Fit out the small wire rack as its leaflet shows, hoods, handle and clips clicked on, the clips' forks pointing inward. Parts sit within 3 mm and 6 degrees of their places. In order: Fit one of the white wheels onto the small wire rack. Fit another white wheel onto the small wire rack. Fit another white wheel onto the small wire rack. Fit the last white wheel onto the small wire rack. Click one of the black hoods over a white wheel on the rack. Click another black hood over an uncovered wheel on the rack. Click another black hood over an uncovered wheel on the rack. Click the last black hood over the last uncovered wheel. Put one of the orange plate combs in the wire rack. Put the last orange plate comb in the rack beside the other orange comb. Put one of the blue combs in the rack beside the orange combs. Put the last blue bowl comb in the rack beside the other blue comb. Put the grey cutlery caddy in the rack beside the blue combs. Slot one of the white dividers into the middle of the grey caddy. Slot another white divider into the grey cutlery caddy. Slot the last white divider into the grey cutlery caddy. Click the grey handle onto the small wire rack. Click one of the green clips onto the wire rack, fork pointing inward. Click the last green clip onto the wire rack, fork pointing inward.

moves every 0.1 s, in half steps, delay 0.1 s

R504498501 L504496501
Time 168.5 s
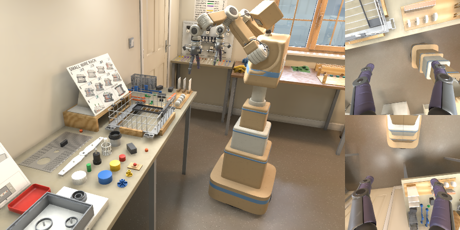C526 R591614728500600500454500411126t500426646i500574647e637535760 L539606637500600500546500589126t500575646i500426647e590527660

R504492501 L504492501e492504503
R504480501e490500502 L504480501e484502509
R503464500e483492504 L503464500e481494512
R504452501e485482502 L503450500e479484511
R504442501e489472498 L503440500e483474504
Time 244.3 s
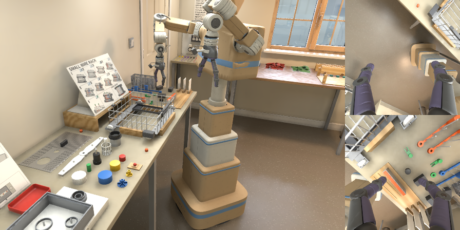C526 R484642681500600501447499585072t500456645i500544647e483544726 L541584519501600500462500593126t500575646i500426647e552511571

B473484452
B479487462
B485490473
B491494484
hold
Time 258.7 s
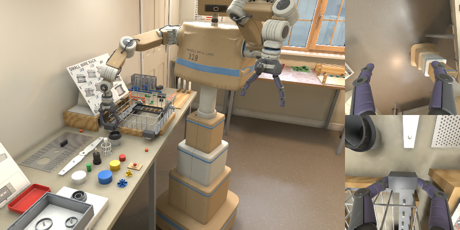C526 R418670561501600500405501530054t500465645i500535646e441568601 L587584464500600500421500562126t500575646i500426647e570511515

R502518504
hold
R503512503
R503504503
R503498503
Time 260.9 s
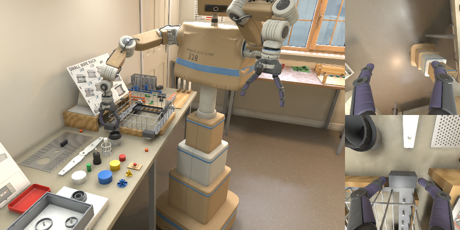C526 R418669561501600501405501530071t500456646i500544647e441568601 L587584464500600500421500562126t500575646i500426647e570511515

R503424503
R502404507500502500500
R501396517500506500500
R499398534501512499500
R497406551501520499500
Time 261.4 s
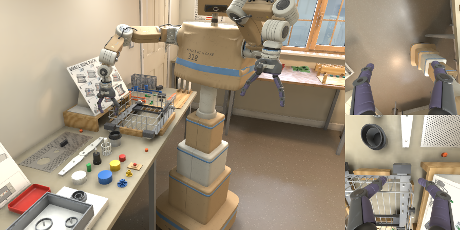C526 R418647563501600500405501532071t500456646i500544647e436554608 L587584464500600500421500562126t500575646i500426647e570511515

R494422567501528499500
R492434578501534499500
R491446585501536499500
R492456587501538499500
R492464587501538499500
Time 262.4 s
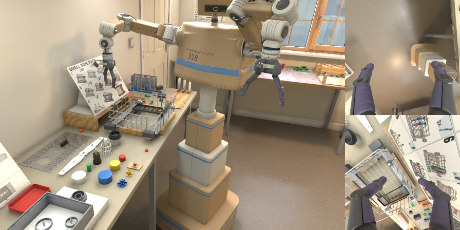C526 R412622603501600499440501580071t500456646i500544647e430541650 L586584465501600500421500562126t500575646i500426647e570511515

R500488524503510500500
hold
hold
hold
hold
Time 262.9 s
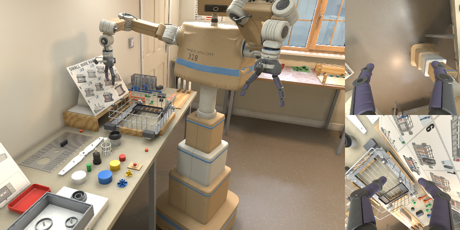C526 R412620607501600500445501584071t500456646i500544647e431541655 L586584464501600500421500562126t500575646i500426647e570511515

B498498495
B491494484
B483489469
B475484455
B468480443
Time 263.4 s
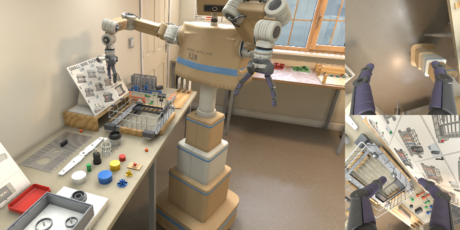C526 R413620621501600500450500587071t500456646i500544647e434541665 L578585468500600501425500566126t500575646i500426647e566511519

B463477435
B460475428
B458474424
B458474425
B461475430
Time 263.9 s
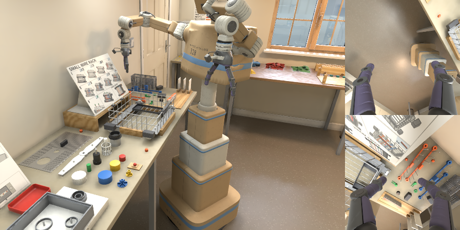C526 R426620682501600499474501596071t500456646i500544647e456541716 L548584492501600500444500583126t500575646i500426647e550511543

B465478437
B470481446
B478485460
B486490474
hold
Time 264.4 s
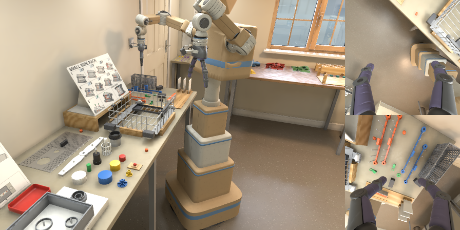C526 R447620724501600499493501600071t500456646i500544647e485541754 L530584515501600500461500592126t500575646i500426647e541511565

hold
R503496497
hold
hold
hold
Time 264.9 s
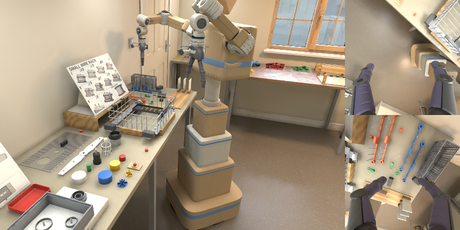C526 R448620725501600500494500600071t500456646i500544647e488541757 L529584515501600500462500592126t500575646i500426647e540511567

hold
hold
hold
hold
hold
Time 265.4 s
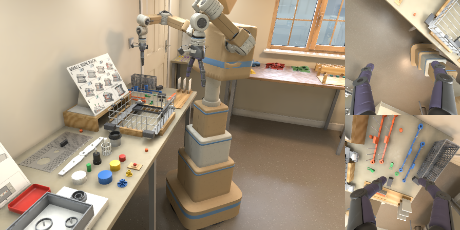C526 R448620725501600500493501600071t500456646i500544647e488541757 L529584515501600500462500592126t500575646i500426647e540511567

R507502504500502500500
R515512508500506500500
R525530517500514500500
R538550529500524500500
R550564540500530500500
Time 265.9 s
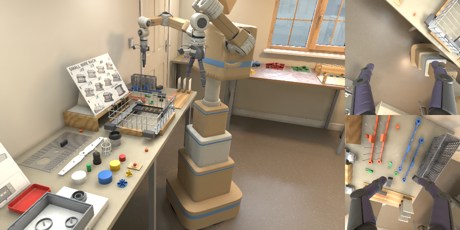C526 R451625728501600499501501600071t500456646i500544647e490543760 L529584515501600500462500592126t500575646i500426647e540511568

R556572545501534501500
R555574547501534501500
R556578545499534501500
R556576545499534501500
R556576545501534501500
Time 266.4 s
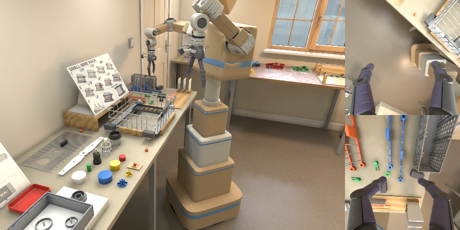C526 R464645740501600499530500595071t500456646i500544647e500554771 L529584515501600500462500592126t500575646i500426647e540511567

R555578544501534501500
R552578541500534500500
R543568533499528501500
R533556527500520503500
R521538516501512501500
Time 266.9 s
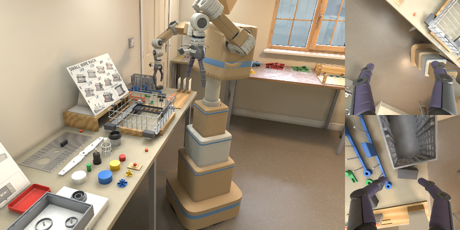C526 R476665750501600500556500583071t500456646i500544647e509560776 L529584515501600500462500592126t500575646i500426647e540511567

R512524508
R504510501
R503502500499500501500
hold
hold
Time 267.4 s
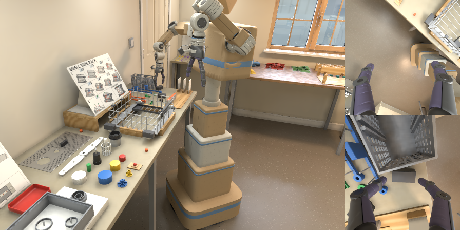C526 R478670752500600500559500581071t500456646i500544647e508560775 L529584515501600500462500592126t500575646i500426647e540511567

hold
hold
R504502498
R507508501
R507516504
R504524501
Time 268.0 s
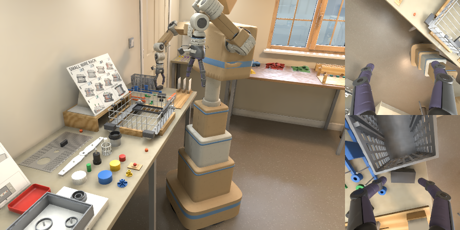C526 R479672752500600500559500581071t500456646i500544647e508561775 L529584515501600500462500592126t500575646i500426647e540511567

R504524498500498500500
R501516499
R501508499
hold
hold
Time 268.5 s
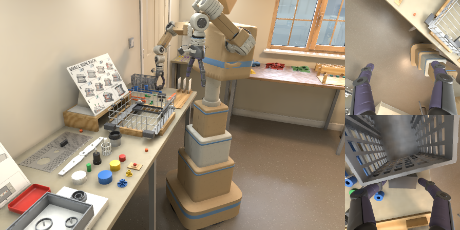C526 R479677752500600500558500581071t500456646i500544647e504562773 L529584515501600500462500592126t500575646i500426647e540511567

Rt500502500i500499500
Rt500505500i500495500
Rt500505500
Rt500505500i500495500
Rt500505500i500495500
R503498500t500505500i500495500
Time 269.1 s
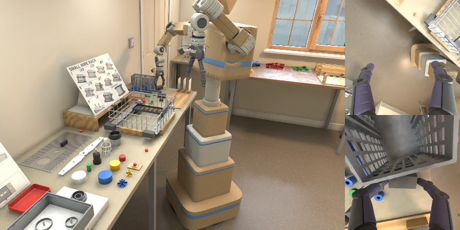C526 R479677752500600500558500581060t500462646i500538647e504562773 L529584515501600500462500592126t500575646i500426647e540511567

Rt500505500i500495500
Rt500507499i500489498
Rt500518496i500472493
Rt500529491i500457484
Rt500531490i500456483
Rt500532490i500455482
hold
R503486497
R503472497
R500444494501502501500
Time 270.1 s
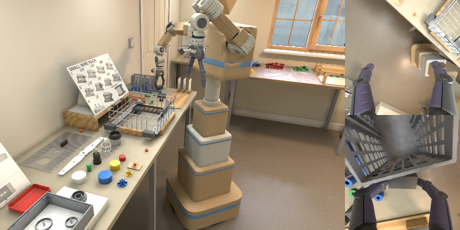C526 R479677752500600500558500581054t500465645i500536646e504562773 L529584515501600500462500592126t500575646i500426647e540511567

R497418492500504500500
R486408477500510500500
R471412458500518500500
R455432436501528499500
R445452418501534499500
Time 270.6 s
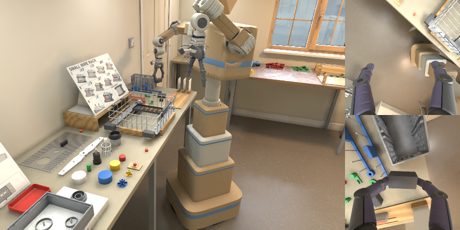C526 R475658748499600500564501577054t500465645i500536646e511560777 L530584515501600500462500592126t500575646i500426647e540511567

R442470405501538499500
R446482401499540499500
R452488395499542499500
R456488393500542500500
R462488393500540500500
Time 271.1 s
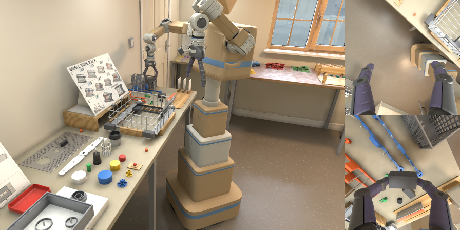C526 R461651724500600500586500551054t500465645i500536646e489556761 L529584515501600500462500592126t500575646i500426647e540511567

R466490389499540501500
R471490388499540501500
R477490391500540500500
R483488388500540500500
R487490386499542501500
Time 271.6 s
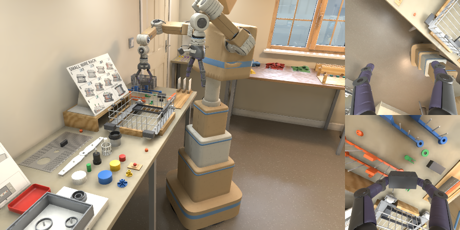C526 R451650696500600500598500517054t500465645i500536646e474556738 L529584515501600500462500592126t500575646i500426647e540511568

R492494386499542501500
R497504390500540500500
R501522397499536501500
R505544413499530501500
R505560440500522503500
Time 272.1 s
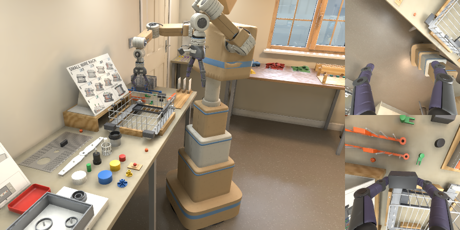C526 R449651667500600500598500481054t500465645i500536646e469559711 L529584515501600500462500592126t500575646i500426647e540511568

R505568467500512503500
R502556489
R501534499
R501516501499500501500
R502506504
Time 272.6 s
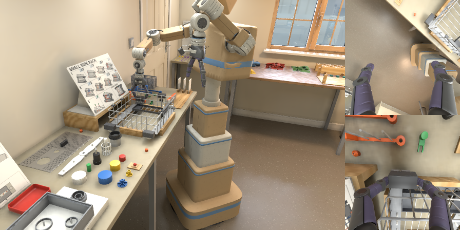C526 R449665657500600500596501471054t500465645i500536646e471569699 L529584515501600500462500592126t500575646i500426647e540511568

hold
R503498503
hold
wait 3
R499496501
R496496502
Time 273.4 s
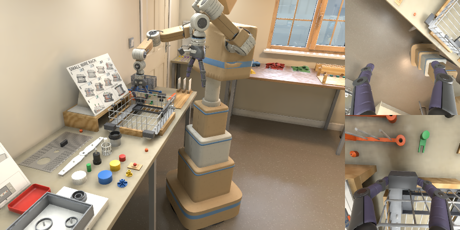C526 R449667658499600500596501471054t500465645i500536646e471570699 L529584515501600500462500592126t500575646i500426647e540511568

R495498503
R496498502
R499500501
R501502501
R503504503500502500500
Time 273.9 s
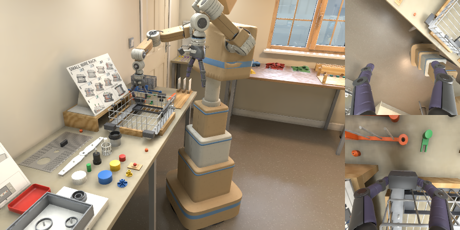C526 R448667658499600500596501471054t500465645i500536646e471570698 L529584515501600500462500592126t500575646i500426647e540511568

R503504503
R503506503
R503506503
R503506503
R501504501
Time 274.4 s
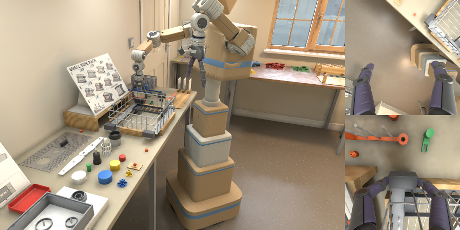C526 R448669658499600500595501470054t500465645i500536646e472572698 L529584515501600500462500592126t500575646i500426647e540511568

R501502501
hold
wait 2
R503504503
R503508503
R503514503
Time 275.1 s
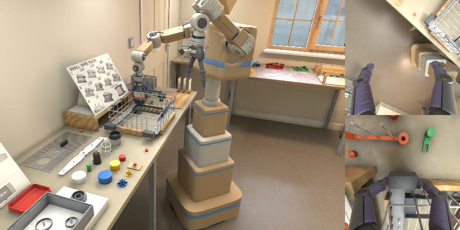C526 R447670658499600500595501470054t500465645i500536646e472572697 L529584515501600500462500592126t500575646i500426647e540511568

R503516503
R503516503
R503512503
R503504503
R503498503
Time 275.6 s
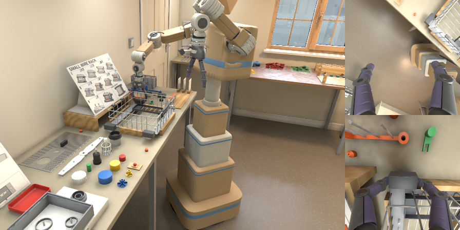C526 R447671658499600500595501470054t500466645i500536646e472573697 L530584515501600500462500592126t500575646i500426647e540511567

R503494503
R503492503
hold
hold
hold
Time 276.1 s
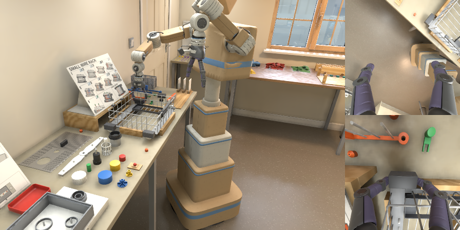C526 R447670658499600500595501470054t500465645i500536646e472572697 L529584515501600500462500592126t500575646i500426647e540511568

Rt500523494i500466490
Rt500507499i500490499
Rt500499500i500501500
Rt500497500i500503500
Rt500494500i500505500
Rt500492500i500507500
Ri500505500
Rt500497500i500502500
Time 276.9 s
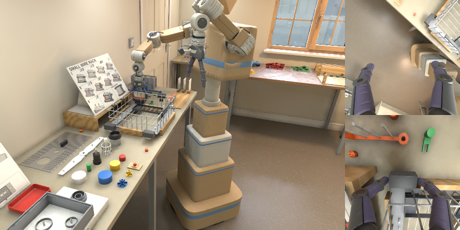C526 R447670658499600500595501470066t500459646i500541647e472572698 L529584515501600500462500592126t500575646i500426647e540511568

R504494501
R504480501
R504462504
R508434509
R515416519
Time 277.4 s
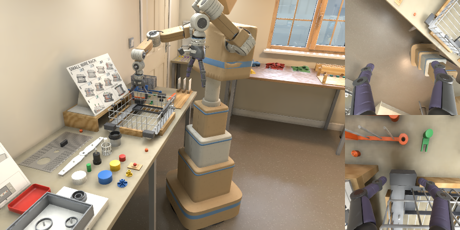C526 R448666658499600500595501470071t500456646i500544647e471570699 L529584515501600500462500592126t500575646i500426647e540511568

R529424537500498497500
R544446556
R556476575501496499500
R567500587
R573518592500496497500
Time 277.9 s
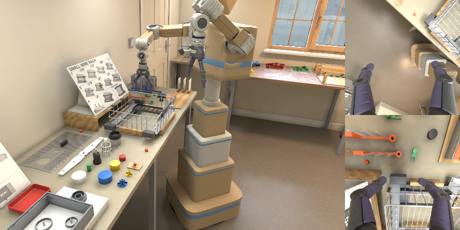C526 R455651668499600500596501472071t500456646i500544647e469562716 L529584515501600500462500592126t500575646i500426647e540511568

R572524591
R570528592500498497500
R570530590501498499500
R569534588501496499500
R562538580
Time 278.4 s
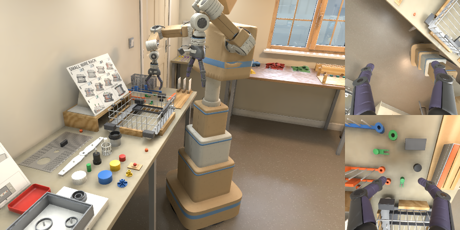C526 R473658692499600500597501474071t500456646i500544647e476566740 L529584515501600500462500592126t500575646i500426647e540511567

R550542564
R536542543500498500500
R520530523
R509520508
hold
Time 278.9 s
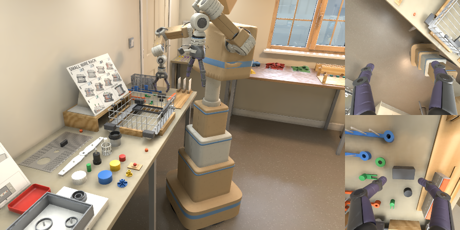C526 R484668706500600500597500476071t500456646i500544647e484571752 L529584515501600500462500592126t500575646i500426647e540511567

R503502500
hold
R503498500
hold
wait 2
R503502500
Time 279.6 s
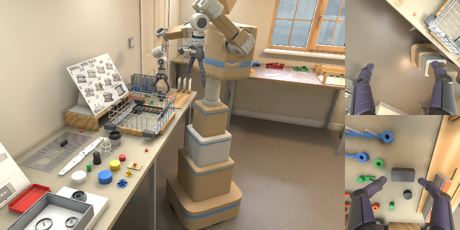C526 R485670707500600500597500476071t500456646i500544647e484572753 L529584515501600500462500592126t500575646i500426647e540511568

R504508498
R506518500
R506526500501500499500
R504526498
R503520500
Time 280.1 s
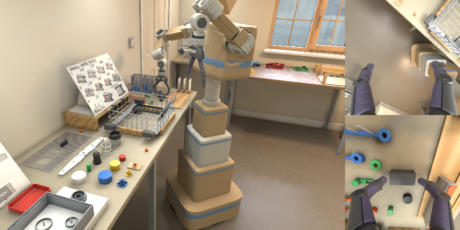C526 R485675706501600500597500476071t500456646i500544647e484574752 L529584515501600500462500592126t500575646i500426647e540511567

R503510500
R503502500
hold
hold
Rt500505500i500495500
hold
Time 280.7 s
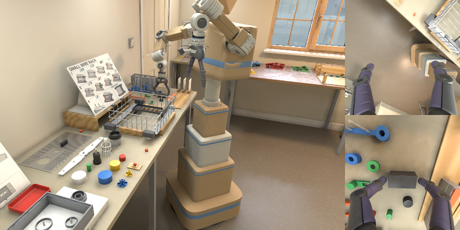C526 R485677707501600500597500476071t500456646i500544647e484576751 L529584515501600500462500592126t500575646i500426647e540511568

Rt500505500i500495500
Rt500505500i500495500
Rt500505500i500495500
Rt500505500i500495500
Rt500506499i500490498
Rt500518496i500473493
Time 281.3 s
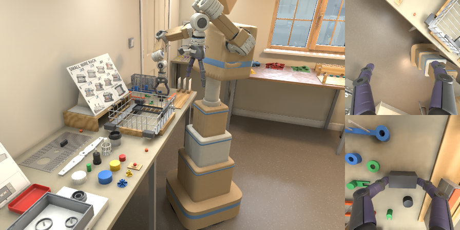C526 R485677707501600500597500476058t500463646i500538647e484576751 L529584515501600500462500592126t500575646i500426647e540511567

Rt500529492i500458485
Rt500531490i500455482
Rt500532490i500455482
hold
R503494500
R503482500
R503466494
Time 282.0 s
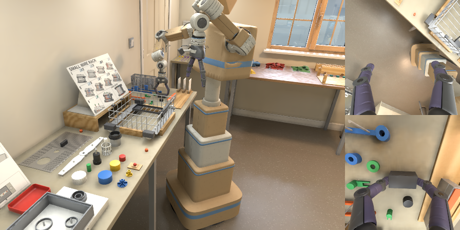C526 R485677707501600500597499476054t500465646i500536646e484576751 L529584515501600500462500592126t500575646i500426647e540511567

R507446477500502500500
R515432457
R523438429500502500500
R530454409
R534466399501502499500
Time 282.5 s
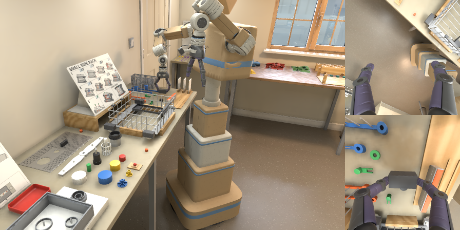C526 R488664698500600500597500475054t500465646i500536646e480572745 L529584515501600500462500592126t500575646i500426647e540511568

R532470395
R534474396500502500500
R534474396500504500500
R534474396
R534474396500502500500
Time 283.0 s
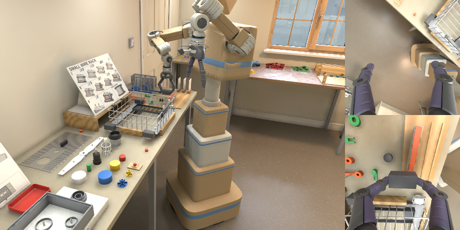C526 R495657672500600500596500473054t500465646i500536646e471573714 L529584515501600500462500592126t500575646i500426647e540511568

R534476396500502500500
R533486400500502500500
R529510413
R523536435497502500500
R514554464
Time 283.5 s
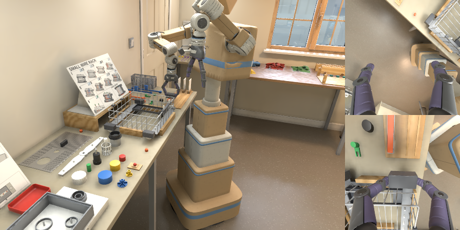C526 R503654645501600501596500471054t500465646i500536646e475572686 L529584515501600500462500592126t500575646i500426647e540511568

R505556488
R500542503
R500524506
R500510503
hold
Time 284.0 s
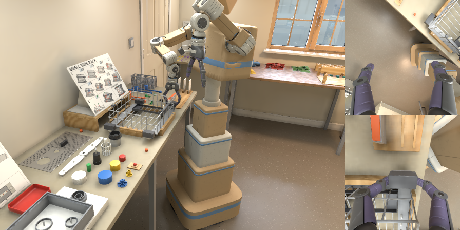C526 R505666640501600500595499470054t500465646i500536646e479580682 L529584515501600500462500592126t500575646i500426647e540511568

hold
R502498504
hold
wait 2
R500498503501500501500
R496498502
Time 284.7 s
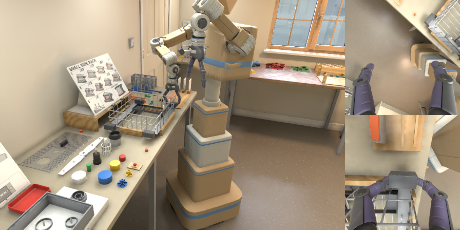C526 R505667640501600500595499470054t500465646i500536646e479580682 L529584515501600500462500592126t500575646i500426647e540511568

R494498500504500501500
R496500502
R500504503
R500506503
R500506503
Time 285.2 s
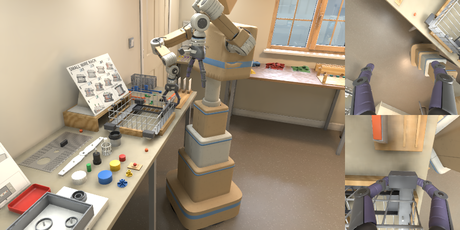C526 R504668640500600502595501470054t500465646i500536646e480580681 L529584515501600500462500592126t500575646i500426647e540511568

R501506501
R503506503
R501498501
R500492503
hold
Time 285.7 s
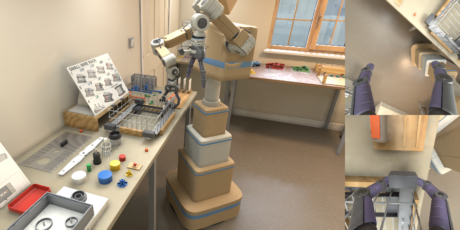C526 R504669640500600502595501470054t500465646i500536646e480581681 L529584515501600500462500592126t500575646i500426647e540511568

hold
hold
hold
R500496503
R500492503
hold
